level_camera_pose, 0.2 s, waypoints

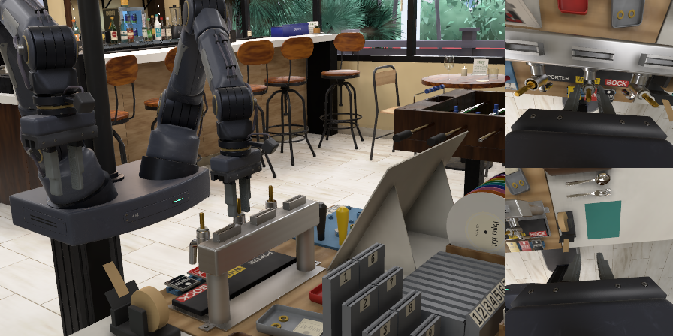R -319 268 965, 0 100 0, -64 0 -77, 30. L -47 407 1221, 0 100 0, -63 0 -77, 30. Base. Camera 579, -1 25 97, 100 4 0
R420567491500600500436500423030 L488602555500600500437500423030 B500500500

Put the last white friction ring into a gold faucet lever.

L489595556500600500436500423030 B501499500
